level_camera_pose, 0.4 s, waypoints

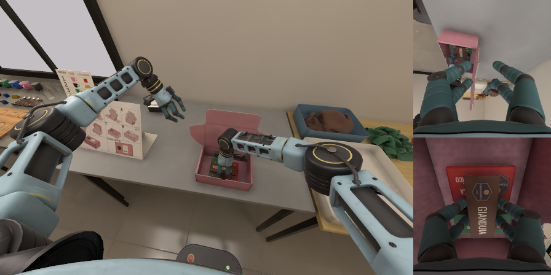R 86 641 358, 0 100 0, -19 0 -98, 47, tips 19 -31 131, 19 32 131, -19 32 131, -19 -31 131. L -120 411 495, 50 87 -4, 1 4 100, 35, tips 19 26 131, 19 -25 131, -19 -26 131, -19 26 131. Base. Camera 1482, 0 75 66, 100 0 0
R522660340500600500481500402047t500500500i500500500m500500500r500500500 L470603374550587496501504600035t500500500i500500500m500500500r500500500 B500500500

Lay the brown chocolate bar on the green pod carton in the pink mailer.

R522660339500600500481500402046t500498500i500501500m500501501r500498500 L470611373550587497501503600035
